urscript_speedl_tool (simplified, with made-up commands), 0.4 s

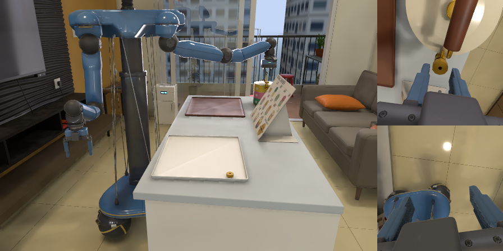R -530 574 1226, 1 100 -5, -98 0 -18, 94. L 523 337 1867, 0 100 0, 100 0 -7, 34. Base. Camera 1361, 0 34 94, 100 1 0

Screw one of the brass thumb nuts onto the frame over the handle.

right: speedl(in_tool([0.000, 0.000, 0.000, 0.00, 0.00, 0.00]), a=5)
right: rq_move(0)
left: speedl(in_tool([0.000, 0.000, 0.001, 0.00, 0.00, -1.97]), a=5)
left: rq_move(162)
set_base([0.000, 0.000, 0.000])
